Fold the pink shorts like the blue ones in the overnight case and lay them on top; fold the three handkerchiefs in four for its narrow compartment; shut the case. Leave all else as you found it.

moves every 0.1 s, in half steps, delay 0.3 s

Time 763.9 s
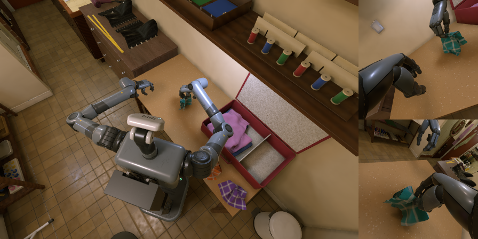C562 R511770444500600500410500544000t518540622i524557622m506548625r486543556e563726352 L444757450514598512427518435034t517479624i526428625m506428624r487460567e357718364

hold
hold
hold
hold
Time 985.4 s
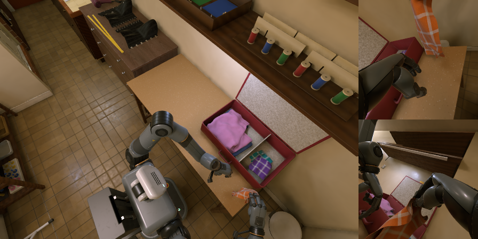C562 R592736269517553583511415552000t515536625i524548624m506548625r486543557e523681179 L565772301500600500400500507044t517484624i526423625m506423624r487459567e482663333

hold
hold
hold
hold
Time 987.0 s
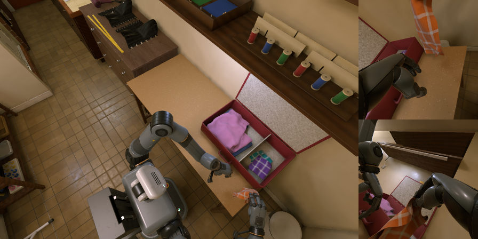C562 R592736269517553583511415552000t515536625i524548624m506548625r486543557e523681179 L565772301500600500400500507044t517484624i526423625m506423624r487459567e482663333

hold
hold
hold
hold
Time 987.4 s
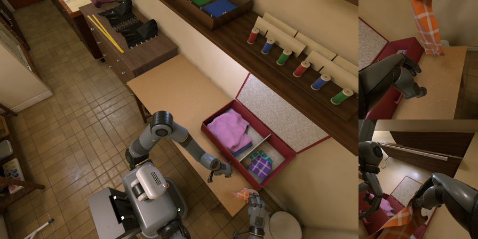C562 R592736269517553583511415552000t515536625i524548624m506548625r486543557e523681179 L565772301500600500400500507044t517484624i526423625m506423624r487459567e482663333

hold
hold
hold
hold
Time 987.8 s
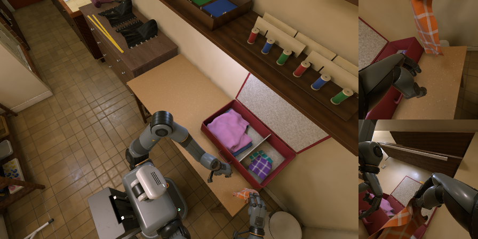C562 R592736269517553583511415552000t515536625i524548624m506548625r486543557e523681179 L565772301500600500400500507044t517484624i526423625m506423624r487459567e482663333

hold
hold
hold
hold
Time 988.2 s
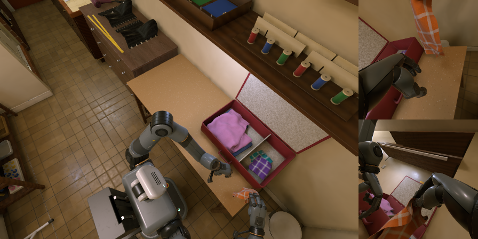C562 R592736269517553583511415552000t515536625i524548624m506548625r486543557e523681179 L565772301500600500400500507044t517484624i526423625m506423624r487459567e482663333

hold
hold
hold
hold
Re499510489
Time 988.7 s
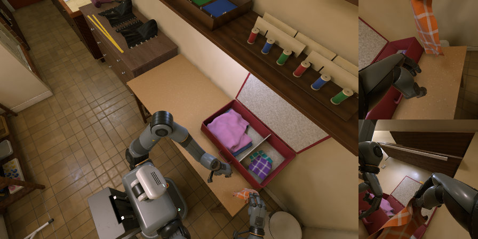C562 R592736269517553583511415552000t515536625i524548624m506548625r486543557e523681179 L565772301500600500400500507044t517484624i526423625m506423624r487459567e482663333

Re496526472
Re496536463
Re496538463
Re497538466
R499500502e498536470
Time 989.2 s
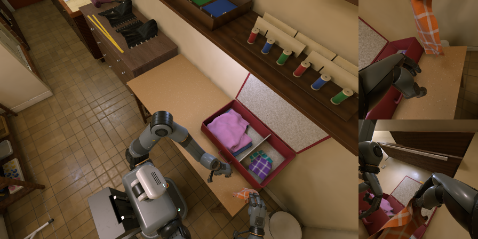C562 R592737269518553583512415552000t515536625i524548624m506548625r486543557e523684176 L565772301500600500400500507044t517484624i526423625m506423624r487459567e482663333

Re498532477
Re497530480
Re497530482
R498498501501500498500e497530482
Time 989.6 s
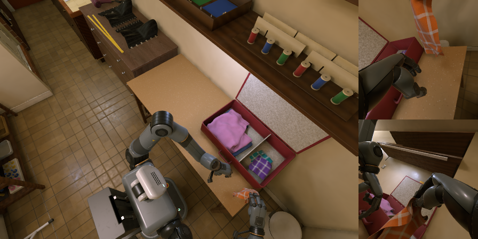C562 R592737269518553583512415552000t515536625i524548624m506548625r486543557e522692169 L565772301500600500400500507044t517484624i526423625m506423624r487459567e482663333

Re498526485
Re500524487
Re499526489
Re497526489
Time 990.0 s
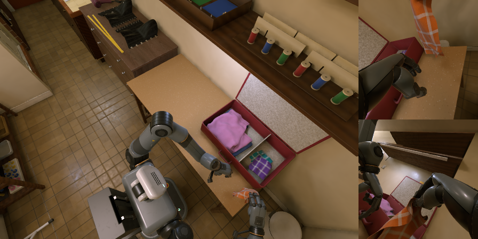C562 R592736269518553583511415552000t515536625i524548624m506548625r486543557e521699165 L565772301500600500400500507044t517484624i526423625m506423624r487459567e482663333

Re497528489
Re498524491
Re500524494
Re496528491
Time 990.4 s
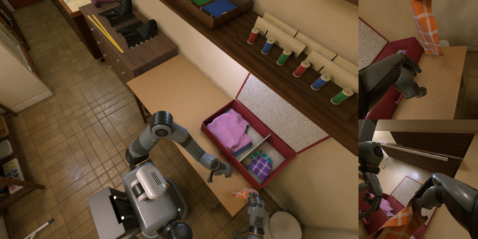C562 R592736269518553583511415552000t515536625i524548624m506548625r486543557e521704162 L565772301500600500400500507044t517484624i526423625m506423624r487459567e482663333

Re498526493
R500498500e498528493
Re498530493
R500498500e499530496
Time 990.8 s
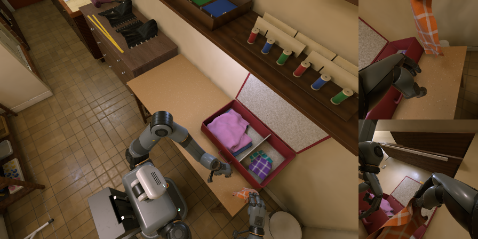C562 R592736269518553583511415551000t515536625i524548624m506548625r486543557e520710160 L565772301500600500400500507044t517484624i526423625m506423624r487459567e482663333

Re497532495
Re499536498
Re500536500
Re498536499
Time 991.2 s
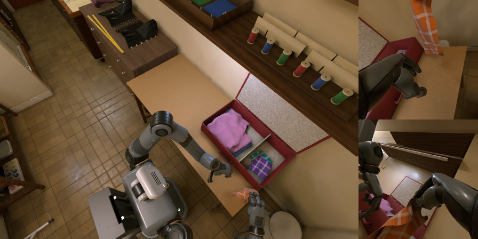C562 R592736269518553583511415552000t515536625i524548624m506548625r486543557e520716159 L565772301500600500400500507044t517484624i526423625m506423624r487459567e482663333

Re498528499
hold
hold
hold
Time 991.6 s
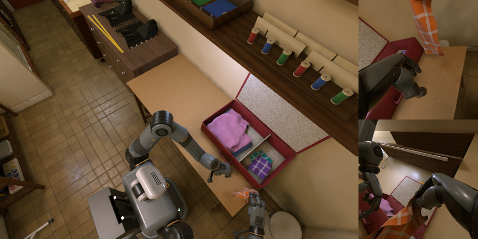C562 R592737269518553583511415551000t515536625i524548624m506548625r486543557e519724158 L565772301500600500400500507044t517484624i526423625m506423624r487459567e482663334

R500498500
R500492500 L500492500
R500480500e500482500 L500480500e499480498
R498466499e500464500 L500466500e501466502
R498454499e500456500 L500454500e498456499
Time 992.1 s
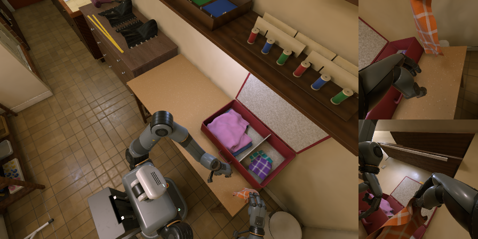C562 R592736269518553583511415551000t515536625i524548624m506548625r486543557e519726158 L565772301500600500400500507044t517484624i526423625m506423624r487459567e482663333

R499448502e500456500 L498448501e493452490
R500450500498500499500e500458500 L498452499e494454492
R500458500e500460500 L500458500e499460498
R500462500e500462500 L502462501e500462500
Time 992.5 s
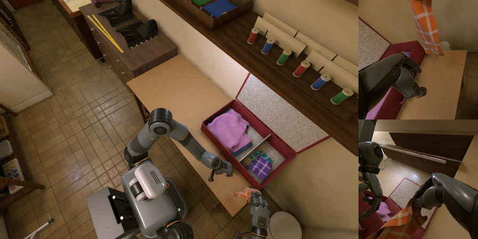C562 R592728269518553583511415551000t515536625i524548624m506548625r486543557e519719158 L566764301500600500400500507044t517484624i526423625m506423624r487459567e481656333

R500464500e500462500 L499462502e502462501
R500462500e500460500 L499462502e501460502
R500460500e500460500 L500460500e501460502
R498462499e500460500 L500460500e501462502
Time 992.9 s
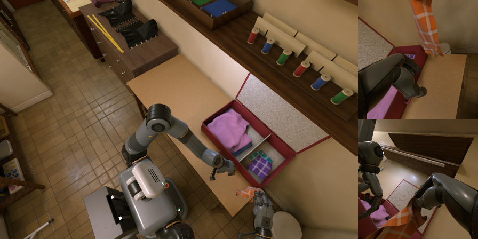C562 R592718269518553583511415552000t515536625i524548624m506548625r486543557e519710158 L566754301500600500400500507044t517484624i526423625m506423624r487459567e480647331

R500466500e500460500 L500466500e505464506
R500476500e502466501 L498478499e511472512
L500490500
hold
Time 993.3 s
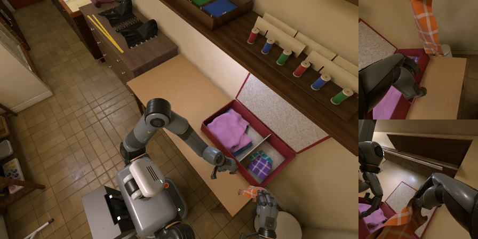C562 R592710269518553583511415552000t515536625i524548624m506548625r486543557e519701158 L566745301500600500400500507044t517484624i526423625m506423624r487459567e480638332

hold
hold
hold
hold
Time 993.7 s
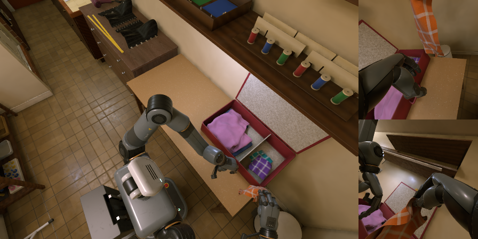C562 R592708269518553583511415552000t515536625i524548624m506548625r486543557e519697158 L566744301500600500400500507044t517484624i526423625m506423624r487459567e482635333

hold
hold
hold
hold
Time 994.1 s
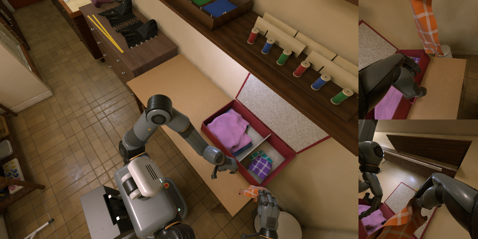C562 R592708269518553583511415552000t515536625i524548624m506548625r486543557e519697158 L565744301500600500400500507044t517484624i526423625m506423624r487459567e482635333

hold
L495498526499500498500e492508541
L489498551499502496500e483514574
L488500563499502496500e478516577
L488500563499502496500
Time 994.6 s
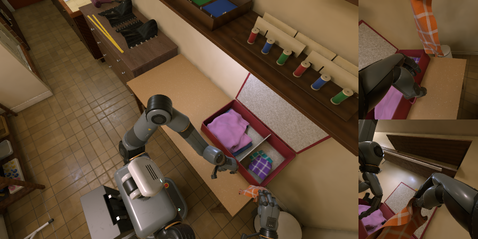C562 R592708269518553583511415552000t515536625i524548624m506548625r486543557e519697158 L566744301500600500400500507044t517484624i526423625m506423624r487459567e482634333

L486498561
L488498557499502496500
L490498557499502496500
L490500562501502496500
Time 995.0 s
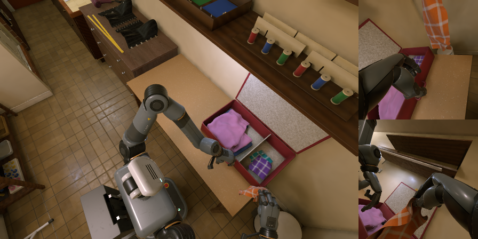C562 R592708269518553583511415552000t515536625i524548624m506548625r486543557e519697158 L564743313504600499400504509044t517484624i526423625m506423624r487459567e477638349

L499500562501504498500
L509498561499504498500
L517496563
L516498565499502498500
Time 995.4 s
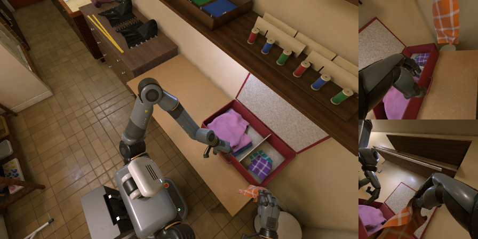C562 R592708269518553583511415552000t515536625i524548624m506548625r486543557e519697158 L562742327507600499401507510044t517484624i526423625m506423624r487459567e470641361

L516498565499504498500
L514498565501504496500
L514496565501502496500
L514496558501502498500
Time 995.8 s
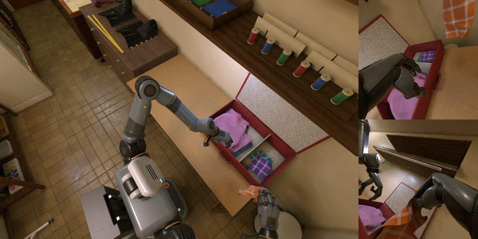C562 R592708269518553583511415552000t515536625i524548624m506548625r486543557e519697158 L565742340508600498401509513044t517484624i526423625m506423624r487459567e466646368

L510498536501502498500
hold
hold
hold
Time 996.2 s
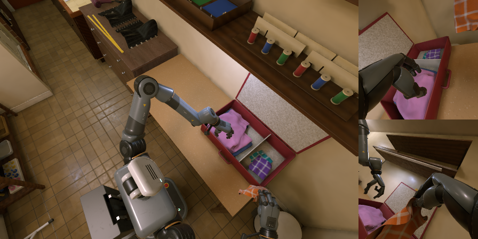C562 R592708269518553583511415552000t515536625i524548624m506548625r486543557e519697158 L568741355510599498402510515044t517484624i526423625m506423624r487459567e464648371

hold
Re500484500
Re501470502
Re503466503
